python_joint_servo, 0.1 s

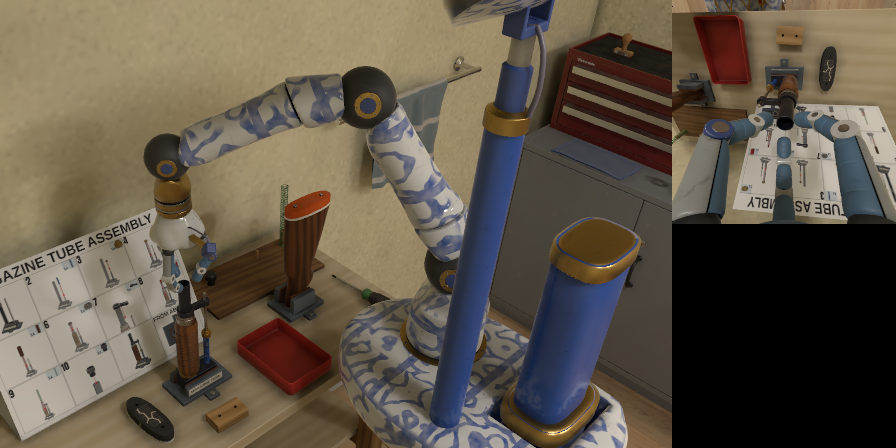R joints -31 27 19 90 -13 67 -7, 415 321 273, 2 -8 -100, 50 86 -6, 29, tips 0 -23 146, 19 11 146, -19 11 146. Torso joints 569. Base. Camera -488 926 1095, 56 -62 -54, -71 -70 7
arm.servo_j([-0.533, 0.479, 0.325, 1.569, -0.233, 1.170, -0.125])
arm.gripper.move(0.029)
arm.move_thumb(0.000, -0.023, 0.146)
arm.move_index(0.019, 0.011, 0.146)
arm.move_middle(-0.019, 0.011, 0.146)
torso.move(0.569)
base.move(0.000, 0.000, 0.000)

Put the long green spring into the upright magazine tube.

arm.servo_j([-0.529, 0.472, 0.326, 1.561, -0.230, 1.182, -0.132])
arm.move_thumb(0.000, -0.022, 0.146)
arm.move_index(0.020, 0.011, 0.146)
arm.move_middle(-0.020, 0.011, 0.146)
